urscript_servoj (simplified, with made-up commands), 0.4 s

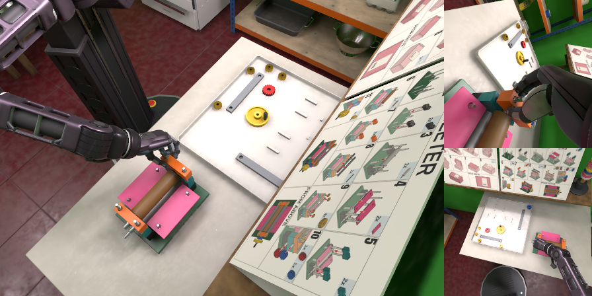R joints 89 119 -113 113 121 -36 -96, 283 -440 125, 35 -21 -91, 55 84 2, 17, tips 12 25 105, 19 54 106, 5 55 105, -8 36 47, -18 35 42. Torso joints 674. Base. Camera 489 -757 802, -10 47 -88, 99 13 -4
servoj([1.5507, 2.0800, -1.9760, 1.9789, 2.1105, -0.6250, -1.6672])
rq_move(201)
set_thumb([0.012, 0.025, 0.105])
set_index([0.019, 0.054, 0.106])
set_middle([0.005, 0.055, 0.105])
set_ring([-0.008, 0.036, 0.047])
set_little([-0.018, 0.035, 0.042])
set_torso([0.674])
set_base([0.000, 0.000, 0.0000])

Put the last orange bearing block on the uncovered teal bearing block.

servoj([1.5694, 2.0643, -2.0348, 1.9614, 2.1195, -0.5913, -1.7010])
rq_move(247)
set_thumb([0.013, 0.032, 0.103])
set_index([0.019, 0.050, 0.104])
set_middle([0.005, 0.051, 0.103])
set_ring([-0.008, 0.035, 0.048])
